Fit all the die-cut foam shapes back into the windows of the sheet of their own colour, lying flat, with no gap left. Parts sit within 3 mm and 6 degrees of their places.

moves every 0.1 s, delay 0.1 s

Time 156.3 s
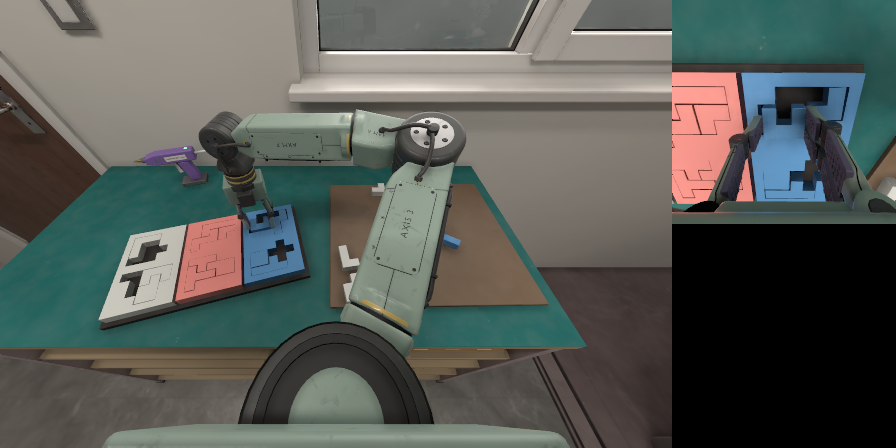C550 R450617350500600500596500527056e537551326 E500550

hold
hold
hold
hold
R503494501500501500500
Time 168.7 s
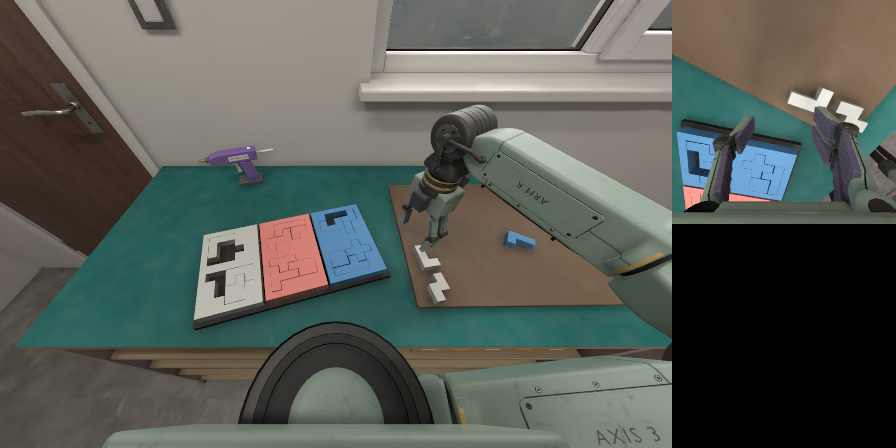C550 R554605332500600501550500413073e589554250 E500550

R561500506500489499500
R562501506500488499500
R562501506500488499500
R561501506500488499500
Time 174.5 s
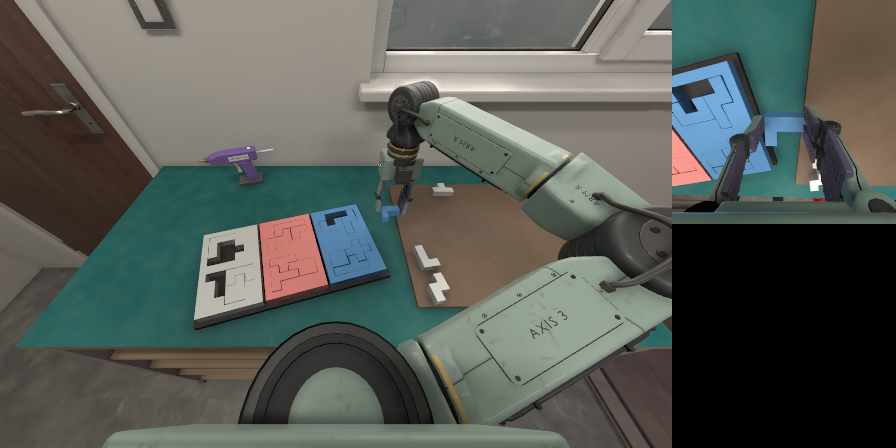C550 R535605354501600492600499506049e582553282 E500550

R443505509499489500500
R450506508499491500500
R460507507499493501500
R469508505499494501500
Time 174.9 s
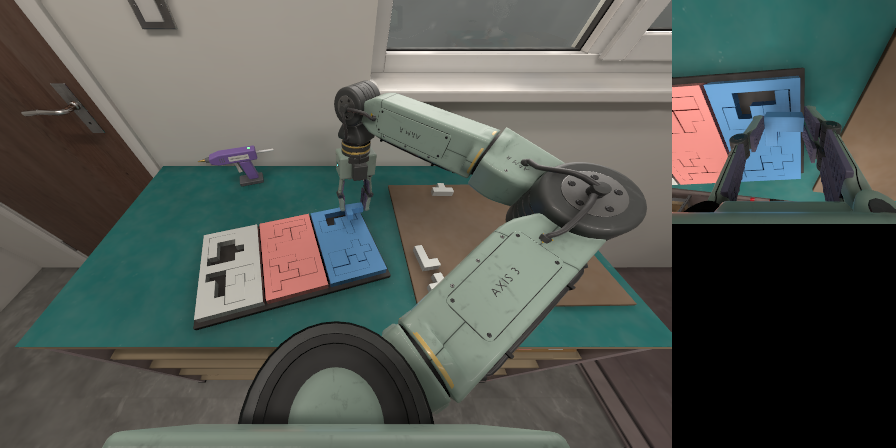C550 R510608358503599489598499522049e570552301 E500550

R481507504500496500500
R488505502
R494502501500499500500
R498501500
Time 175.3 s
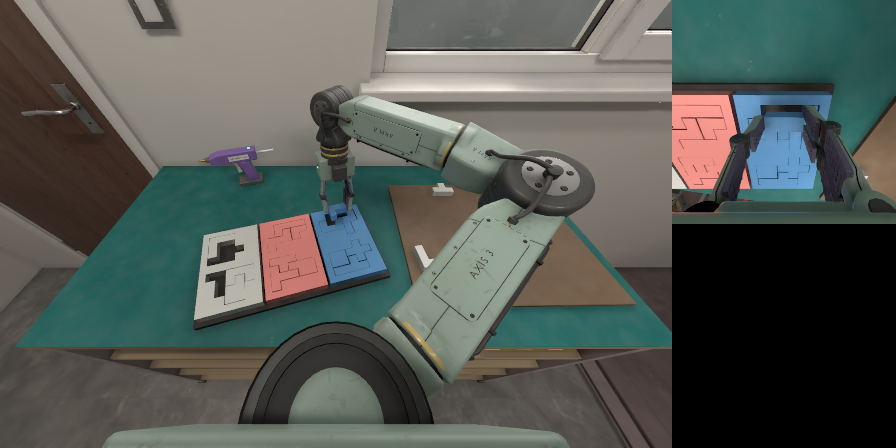C550 R502610360504599489596499526049e567553305 E500550

R500500500500500501500
hold
R500501500
R499505500
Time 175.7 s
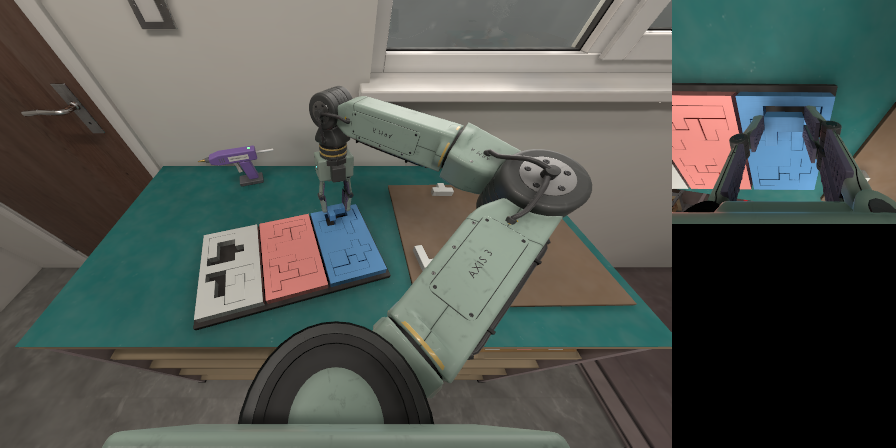C550 R502610360503599489596500527049e567553305 E500550

R499509500
R500509500
R500507501
hold
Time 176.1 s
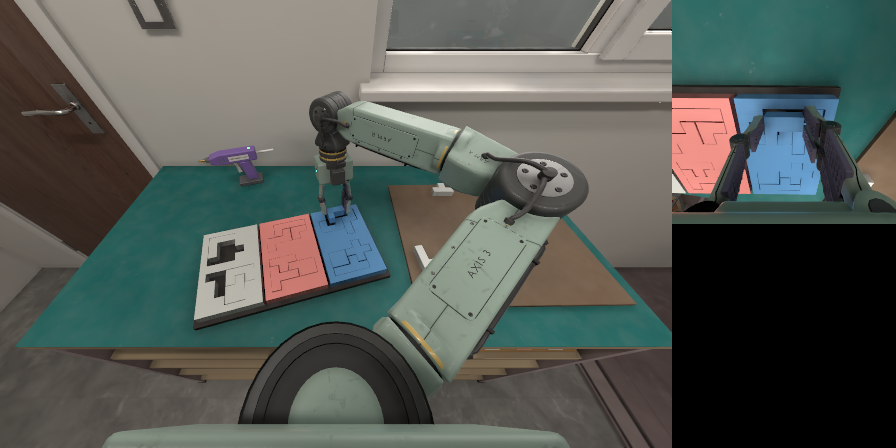C550 R502613360503599489596500527049e567554306 E500550

R500502502501500500500
R500502500505500501500e507505494
R500503498509500502500
R501505498509500503500
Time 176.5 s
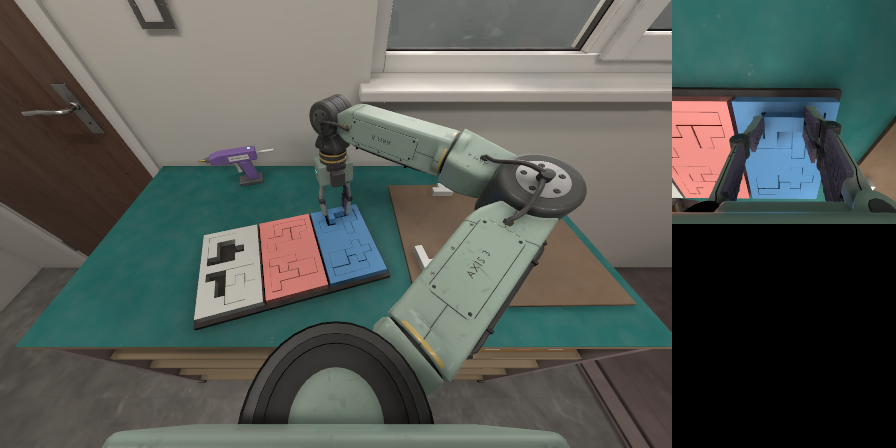C550 R502614360503600491596500527049e568556305 E500550

R502506498506500502500
R501505499503500501500
hold
hold
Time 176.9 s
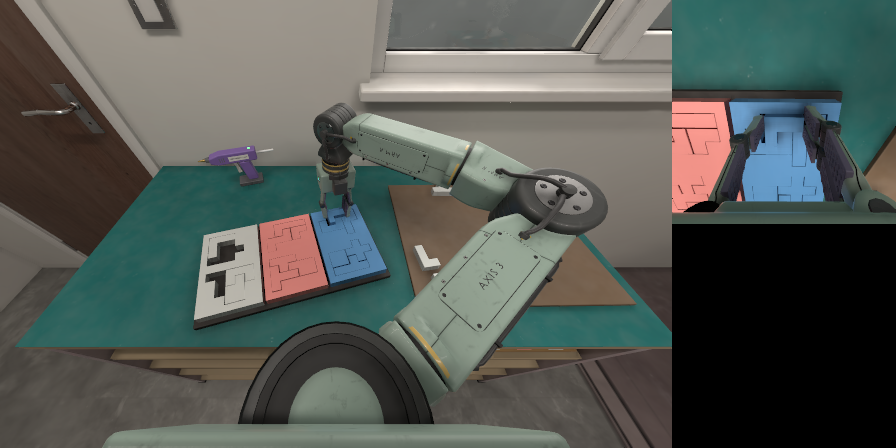C550 R502616359500600501596500527049e572557301 E500550

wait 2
R501500500
hold
R501501500
hold
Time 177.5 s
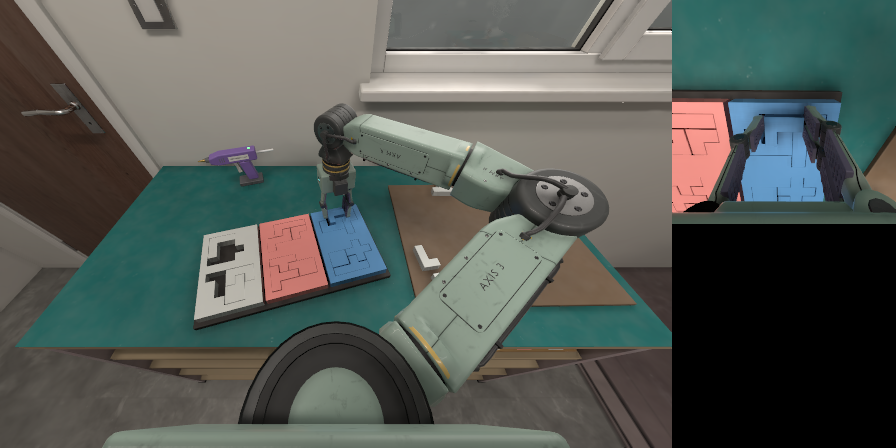C550 R502616359500600501596500527049e572557301 E500550

hold
hold
R500500500500500500523
hold
hold
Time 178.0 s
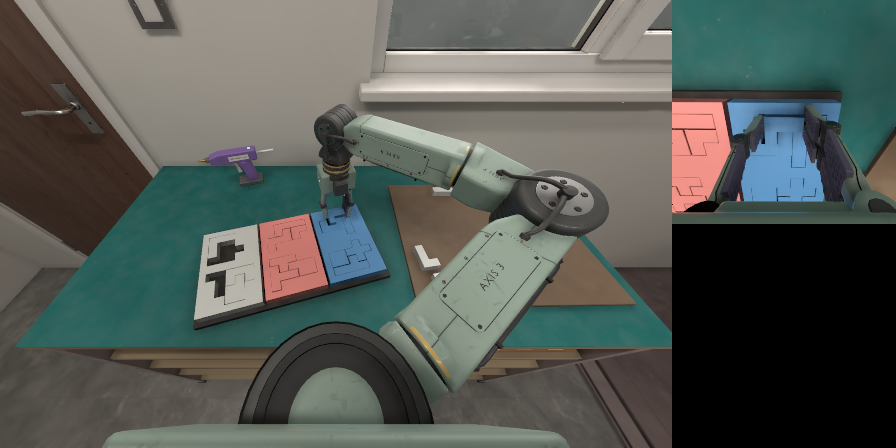C550 R502617359500600501596500527052e572557301 E500550

hold
hold
hold
hold
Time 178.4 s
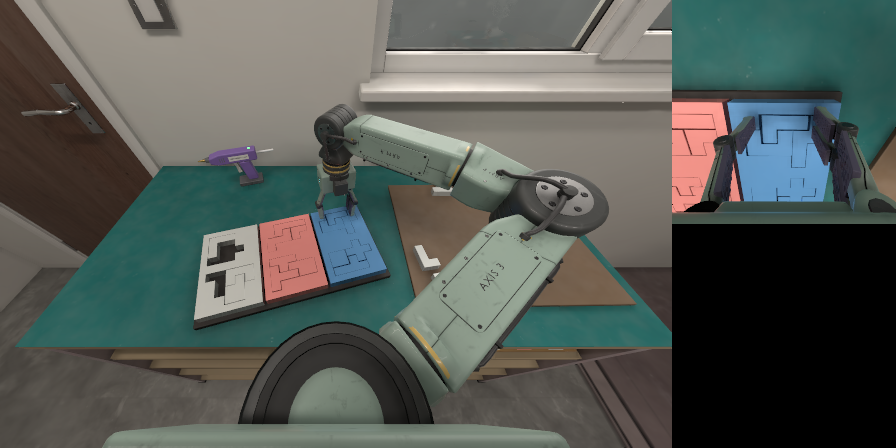C550 R502617359500600501596500527072e572557301 E500550

hold
R503493498
R506487494500500500481
R514482487
R522482480500501500500
R533483472
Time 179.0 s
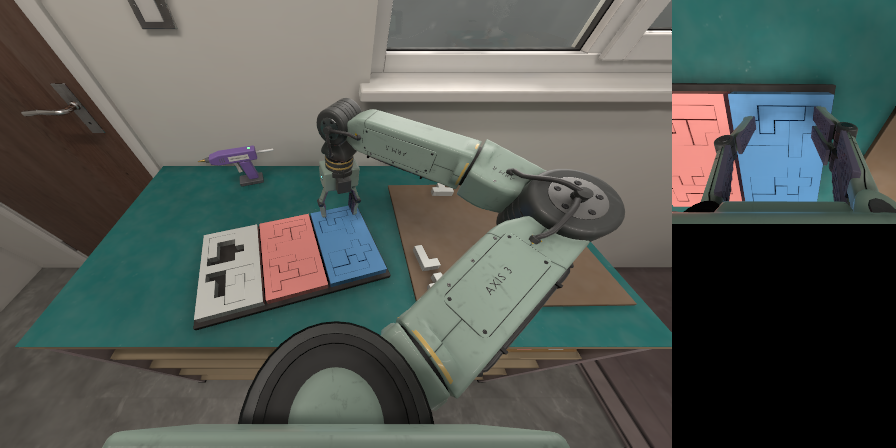C550 R506611356500600501596500527066e576555294 E500550

R541486464500502500500
R547490458499502500500
R549494456499502500500
R550497455499502500500
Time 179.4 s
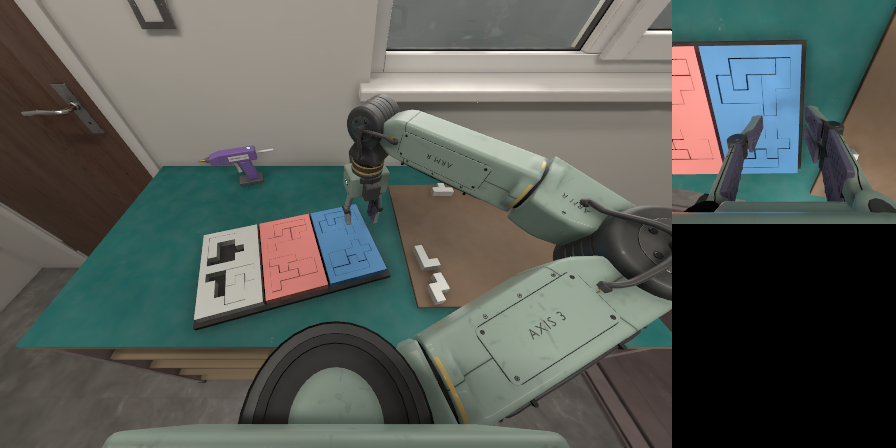C550 R523606341500600502597500524053e586555271 E500550

R551499454499502500500
R551502454499502500500
R551504455499502499500
R547506458499502499500e496503430
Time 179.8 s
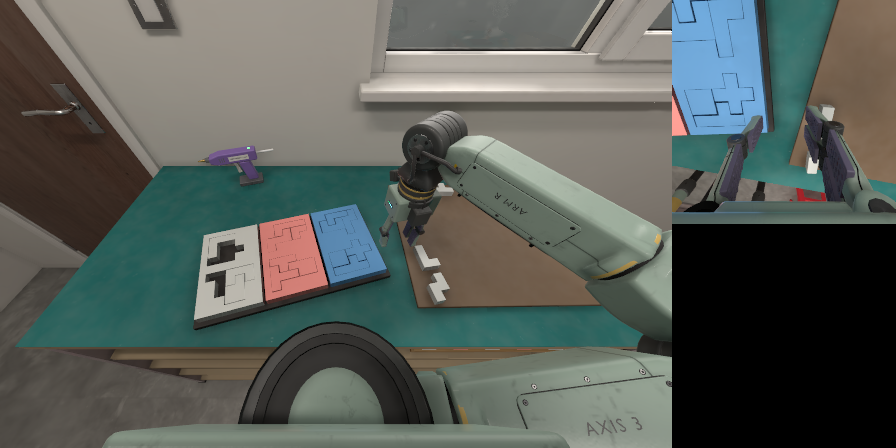C550 R541606325500600501598500522053e591559249 E500550

R541508463499502500500e490498441
R534509469499502500500e490503453
R526509478e493510468
R517508486e496510480
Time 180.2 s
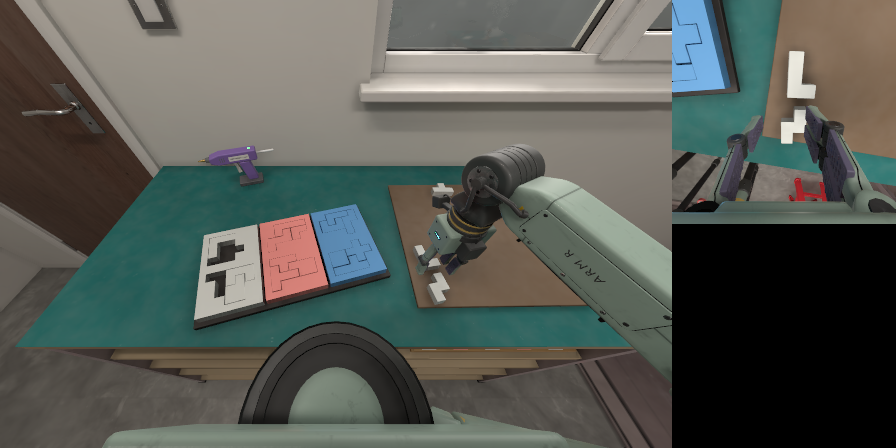C550 R558609309500600501598500519053e588561224 E500550

R510507491
R504504496
hold
hold
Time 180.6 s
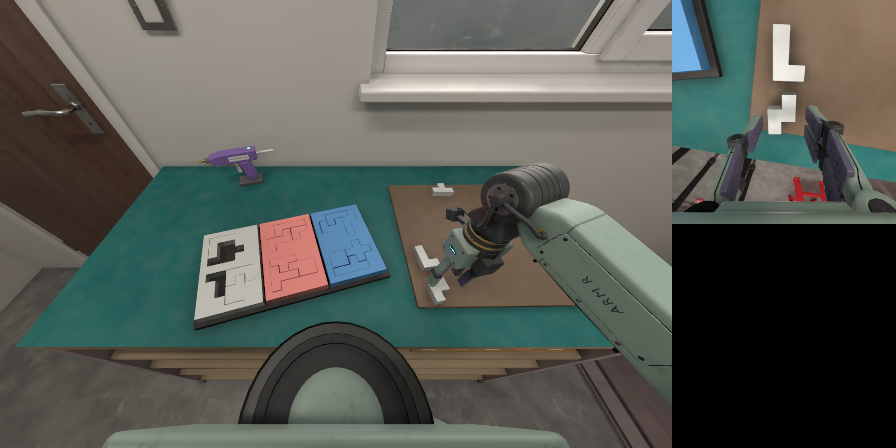C550 R563612305500600501598500519053e586565218 E500550

hold
R499506499
R497513499499500499500
R497517499
R498515500
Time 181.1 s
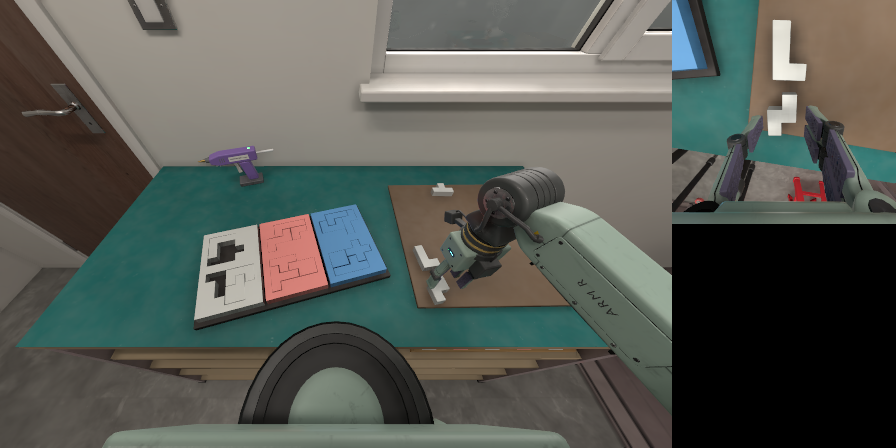C550 R562615304501600500598499519053e587566218 E500550

R499512500
R500508500
R500505500
hold
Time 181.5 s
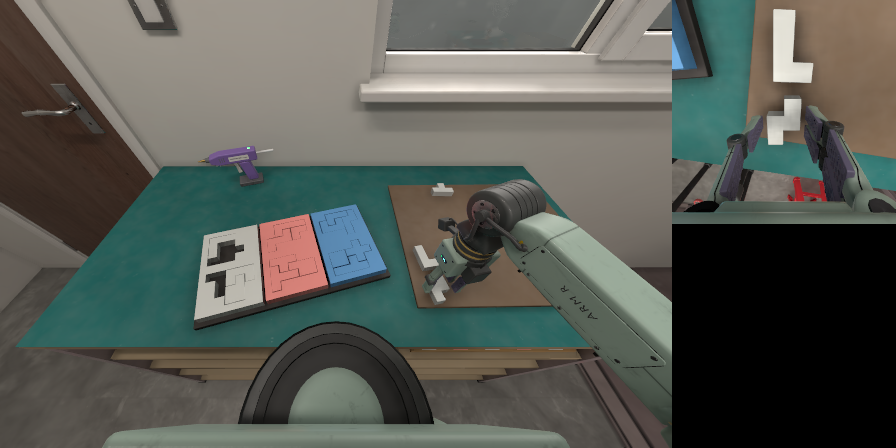C550 R562619304501600500598499519053e587568218 E500550

hold
R500499500500500500477
hold
hold
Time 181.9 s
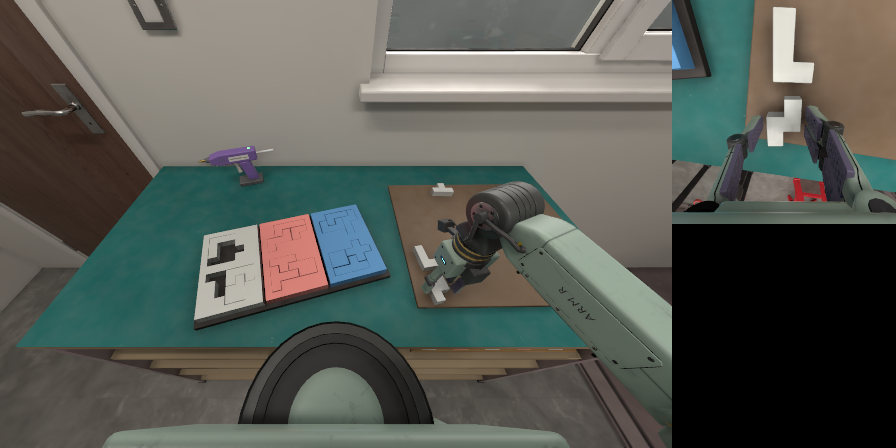C550 R562620304501600500598499519050e587568218 E500550

hold
hold
hold
hold
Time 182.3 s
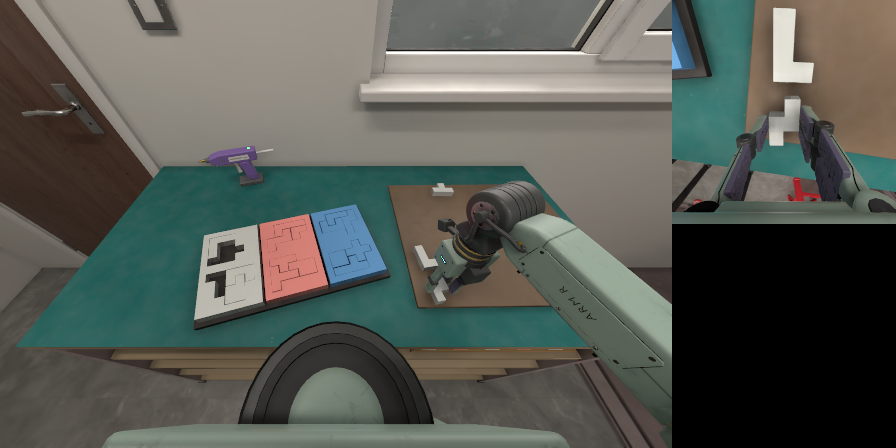C550 R562619304501600500598499519036e587568218 E500550

hold
hold
hold
R500493500
R500485500
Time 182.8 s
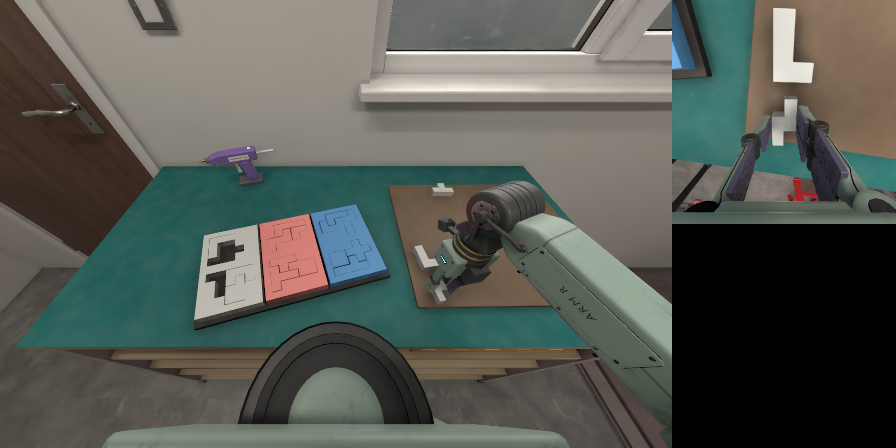C550 R562619304501600500598499519031e587568218 E500550

R497479501500499500500
R492478504500497500500
R482480510500493500500
R473484516499489500500
